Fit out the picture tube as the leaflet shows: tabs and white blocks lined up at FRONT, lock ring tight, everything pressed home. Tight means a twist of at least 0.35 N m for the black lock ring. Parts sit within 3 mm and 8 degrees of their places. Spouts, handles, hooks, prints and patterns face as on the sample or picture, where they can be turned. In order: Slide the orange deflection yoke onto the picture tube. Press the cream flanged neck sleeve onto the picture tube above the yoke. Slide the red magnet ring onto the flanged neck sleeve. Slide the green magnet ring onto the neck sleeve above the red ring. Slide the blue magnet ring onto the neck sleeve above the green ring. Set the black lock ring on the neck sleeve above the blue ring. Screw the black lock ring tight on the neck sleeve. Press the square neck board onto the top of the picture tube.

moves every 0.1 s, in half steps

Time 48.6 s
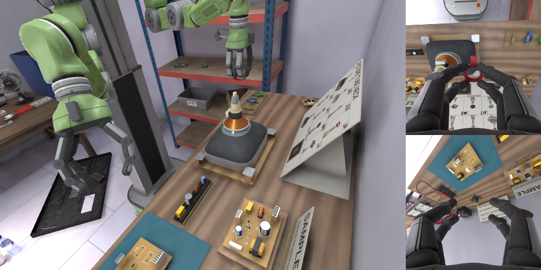C536 R447563321521584451592500539060t518462647i518538647m482538647r482462647e409556409 L524565430500600501556499583013t520513646i518484647m482485646r482516647e476521487

L469472396t499494498i500510496m500508497r500491497e513468427
L471490413500498500500t499493498i500511496e506476439
Re501498498 L476512432t499493497m500509496r500490496e505494451
L487530458
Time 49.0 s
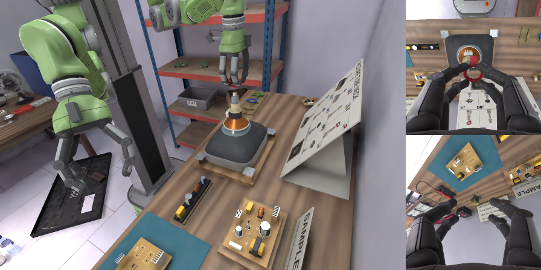C536 R447563320521585451592500539060t518462647i518538647m482538647r482462647e409556409 L517563409499600502555499583013t520513647i518484647m482485646r482516647e478515473

L494536485t499494497i500510496m500508497r500491496
L499530502t499494498m500507497r500492497
Lt499495498i500509496
Li500509497
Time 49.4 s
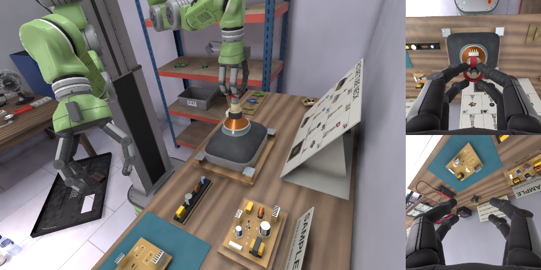C536 R447563321521585451592500539060t518462647i518538647m482538647r482462647e409555409 L517569407499600501555499583013t520513647i518484647m482485646r482516646e478518472

L500500503
hold
hold
L499498504
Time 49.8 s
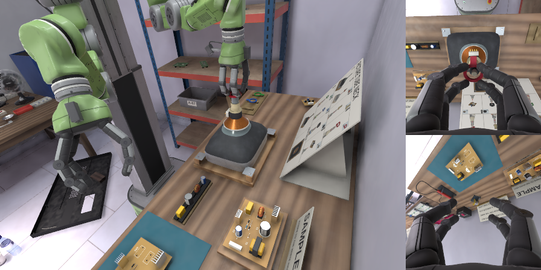C536 R447563320521585451592500539060t518462647i518538647m482538647r482462647e409555409 L517569407499600501555499583013t520513647i518483647m482485646r482516646e478519472

R499498504
L498506506
L500514507498498499500
L501518506
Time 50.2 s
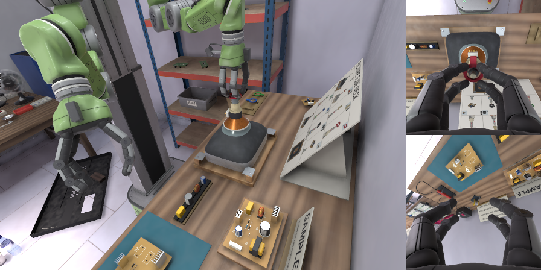C536 R447563321521585451592500539060t518462647i518538647m482538647r482462647e409556409 L517571408500600501555500584013t520513647i518483647m482485646r482516646e477520472

L499518504
L498518503
L499516502
L500512503
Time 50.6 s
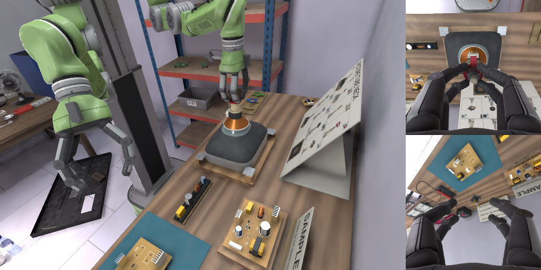C536 R447563320521585451592500539060t518462647i518538647m482538647r482462647e409556409 L517575407500600501555500584013t520513647i518483647m482485646r482516646e477522473

L499510504
L499508504
L498506503
hold
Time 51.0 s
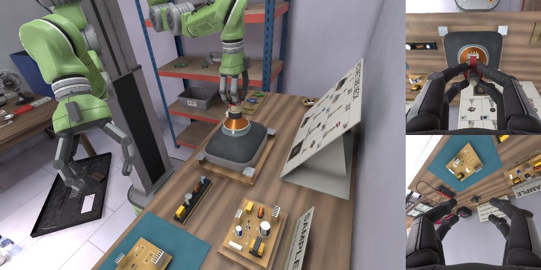C536 R446563321521585451592500539060t518462647i518538647m482538647r482462647e409556409 L517577408500600500555500584013t520513646i518483647m482485646r482516646e477523473

Lt499494498i500510496m500508497r500491497
L500502503t499493497i500512495m500509496r500489496
Lt499492497i500513495m500511496r500488496
L499504504
L499514504
L499526504
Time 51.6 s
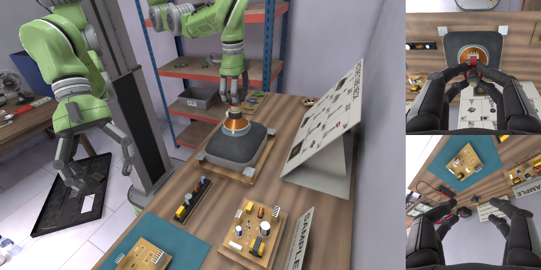C536 R446563320521585451592500539060t518462647i518538647m482538647r482462647e409556409 L517578408500600501555500584013t520513647i518483647m482485646r482516647e477524473

L500532503
L499532504
L498520503
Li500512496m500510497r500489496
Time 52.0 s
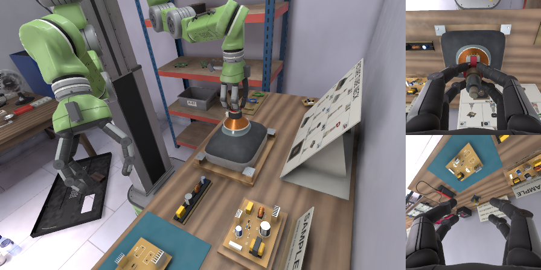C536 R446563321521585451592500539060t518462647i518538647m482538647r482462647e409555409 L517583407500600500555500584013t520513646i518484647m482485646r482516647e477526473

hold
hold
L499504504502500501500t499495498i500510497m500507497r500491497
L499502504t499504500i500500499m500499499r500500499
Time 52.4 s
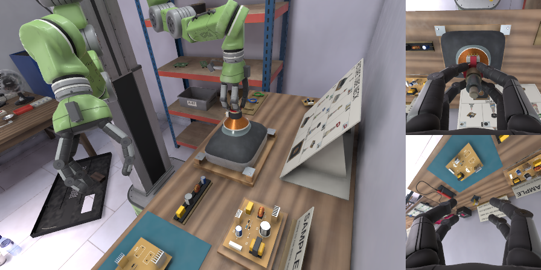C536 R446563321521585451592500539060t518462647i518538647m482538647r482462647e409556409 L517583407500600501555499584013t520513646i518483647m482485646r482516647e477526473

L499500504t499514500i500490500m500489500r500511500
Lt499517500i500487500m500485500r500514500
L499498504t499516500i500486500r500515500
Lt500507500i500492500r500508500
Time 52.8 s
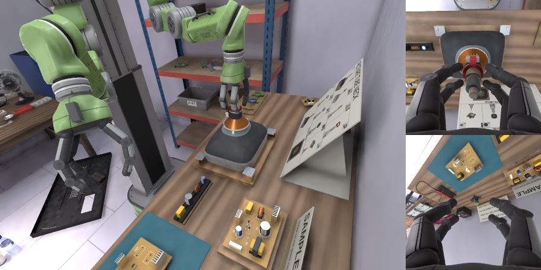C536 R447563320521585451592500539060t518462647i518538647m482538647r482462647e409556409 L517583408500600501555499584043t518530646i518471647m482472646r482529646e477526473

Lt500501500i500497500r500503500
L499498502
L499496502500498500500t500503500i500496500m500496500r500503500
L499484502500488500500t500508500i500493500m500492500r500507500
L499466502500474500500i500493500r500507500
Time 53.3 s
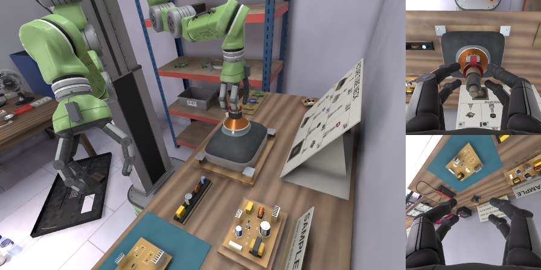C536 R447563320521585451592500539060t518462647i518538647m482538647r482462647e409556409 L517582407500600501551499586050t519533646i518467647m482467646r482532646e477525473

L499440504498454499500
L500420507498436499500
L504422518498436499500
L511436531497442498500
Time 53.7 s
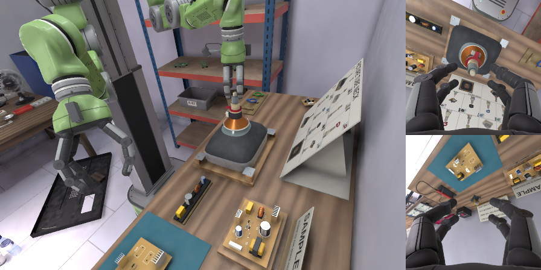C536 R446563320521585451592500539060t518462647i518538647m482538647r482462647e409556409 L517567409500600500513500599059t519538646i518463647m482462646r482537646e477516474

L519464555492448497500
L526486575489450494500
Re501498498 L529502585488450493500e484536568
Re501496498 L529510585486450495500e482550564
